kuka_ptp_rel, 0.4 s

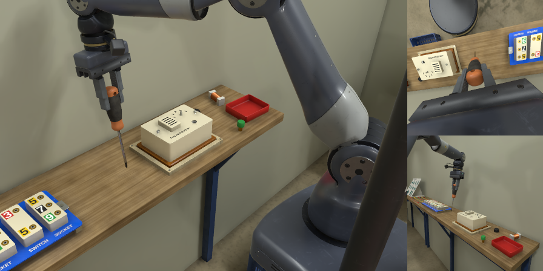R joints -30 44 53 3 92 16, 510 270 223, -17 -4 -99, -23 97 0, 31. Torso joints 524. Base. Camera -242 671 720, 61 -55 -57, -64 -76 4

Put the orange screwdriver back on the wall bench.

PTP_REL {A1 -0.43, A2 1.66, A3 0.02, A4 7.49, A5 -3.84, A6 35.03}
GRIP(21.6)
